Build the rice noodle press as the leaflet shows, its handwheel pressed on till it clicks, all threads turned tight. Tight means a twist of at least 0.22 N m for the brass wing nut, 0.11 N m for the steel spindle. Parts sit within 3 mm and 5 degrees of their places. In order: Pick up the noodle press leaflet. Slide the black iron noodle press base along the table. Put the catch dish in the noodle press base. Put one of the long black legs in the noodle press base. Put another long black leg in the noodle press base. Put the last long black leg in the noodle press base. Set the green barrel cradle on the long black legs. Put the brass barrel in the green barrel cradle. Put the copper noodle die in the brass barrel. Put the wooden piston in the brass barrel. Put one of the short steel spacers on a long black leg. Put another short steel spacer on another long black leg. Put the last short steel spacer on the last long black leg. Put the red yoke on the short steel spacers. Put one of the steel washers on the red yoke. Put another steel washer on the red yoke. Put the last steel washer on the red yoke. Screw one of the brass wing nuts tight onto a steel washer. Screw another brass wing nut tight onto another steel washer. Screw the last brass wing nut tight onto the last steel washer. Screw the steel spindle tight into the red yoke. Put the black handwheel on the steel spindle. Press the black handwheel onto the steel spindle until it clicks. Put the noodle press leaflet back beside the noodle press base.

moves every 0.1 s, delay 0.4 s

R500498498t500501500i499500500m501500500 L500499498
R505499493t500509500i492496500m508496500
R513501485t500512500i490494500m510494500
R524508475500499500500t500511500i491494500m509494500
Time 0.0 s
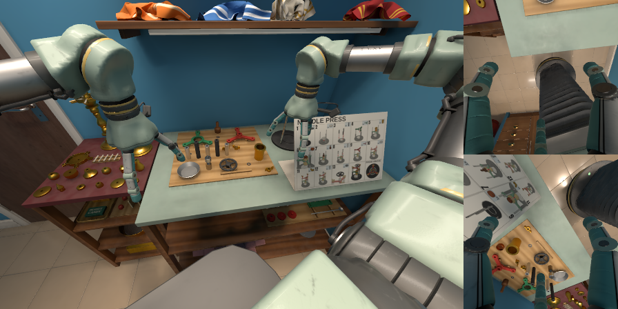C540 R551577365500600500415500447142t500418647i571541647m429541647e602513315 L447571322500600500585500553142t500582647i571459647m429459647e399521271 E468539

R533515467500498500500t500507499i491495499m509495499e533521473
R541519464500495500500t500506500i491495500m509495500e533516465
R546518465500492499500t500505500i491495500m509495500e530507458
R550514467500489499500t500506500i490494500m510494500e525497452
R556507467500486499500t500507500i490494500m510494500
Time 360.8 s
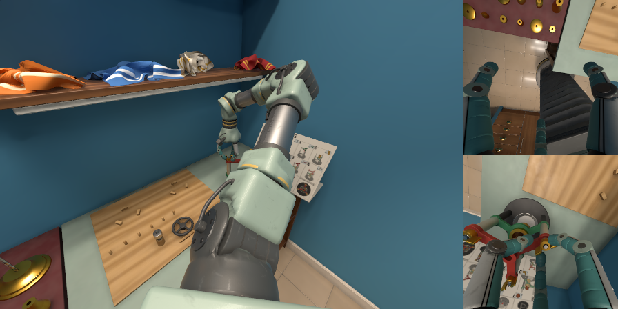C532 R497601406500600500443500582029t500478647i519511646m480511647e538516354 L393577245500600500511500599142t500582647i571459647m429459647e403525175 E416532

R501494506500431500500i500498500e498508505
R499498506500430500500m499500500e497510507
R497499505500430500500i500499500e495508507
R495499503500431500500e495507506
R494498501500431500500e495506506
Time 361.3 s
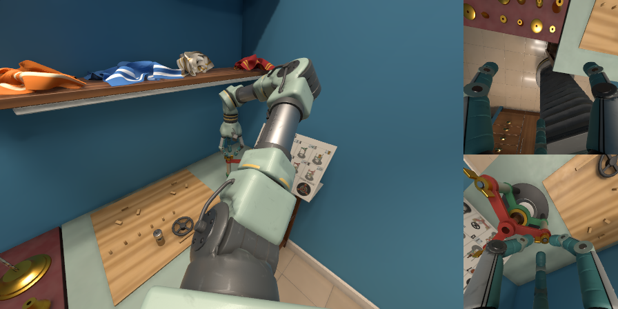C532 R498595408500600500403500523029t500478647i519513647m481511647e538515353 L393577245500600500511500599142t500582647i571459647m429459647e403525175 E416532

R494498499500431500500
R494498497500431500500
R495499495500431500500
R496499494500431500500
R498498493500430500500
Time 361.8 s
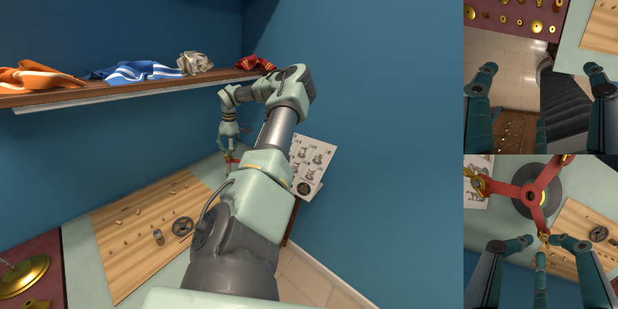C532 R496595410500600500429500430029t500478647i519512647m480511647e537518354 L393577245500600500511500599142t500582647i571459647m429459647e403525175 E416532

R500498492500430501500e504503499
R503498492500430501500e506504499
R505498492500431501500e507504498
R507498493500431500500e506502498
R508498495500431500500
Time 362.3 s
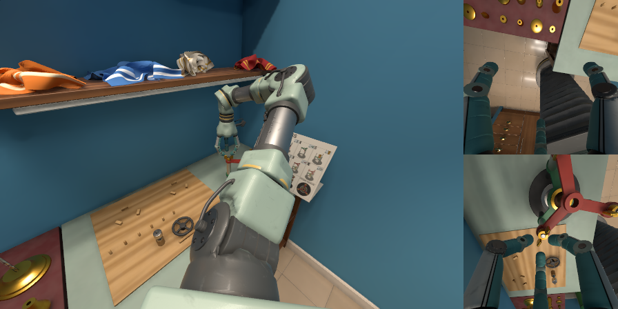C532 R494595408501600500521500402029t500478647i519512647m480511647e537518355 L393577245500600500511500599142t500582647i571459647m429459647e403525175 E416532

R508499497500431500500
R508499500500433500500
R506499501500444500500
R504500501500459500500
R502507500500476500500
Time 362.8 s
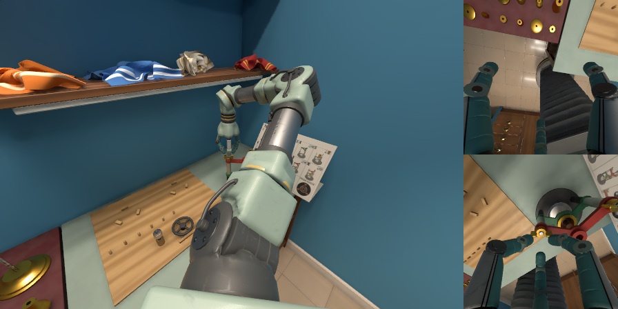C532 R496595406500600500594500466029t500478647i519512647m480511647e540519353 L393577245500600500511500599142t500582647i571459647m429459647e403525175 E416532

R501514499500491500500
R501515498500506500500
R500511497500519500500e501509504
R498505497501537500500
R496501496501553500500
